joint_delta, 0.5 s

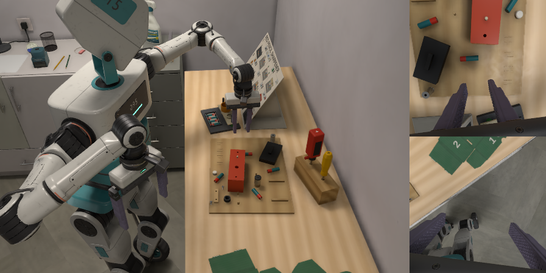R joints 125 69 -91 119 -63 111 -104, 330 -310 301, 0 0 -100, -36 -93 0, 128. L joints 106 64 -109 110 -85 83 -21, 425 320 109, 0 0 -100, -91 -43 0, 42. Torso joints 395. Base. Camera 722 -875 1094, -27 72 -64, 94 34 -3

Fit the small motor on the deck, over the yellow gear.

R501500500499501501500500 L452285535360524479463500 B500500500
